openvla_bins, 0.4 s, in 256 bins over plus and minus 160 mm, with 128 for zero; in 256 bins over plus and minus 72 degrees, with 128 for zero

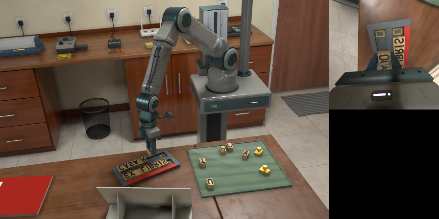R -55 167 1463, 6 87 49, 45 42 -79, 35. Base. Camera 928, -5 -87 -49

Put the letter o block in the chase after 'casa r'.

120 133 132 127 126 128 58 128 128 128
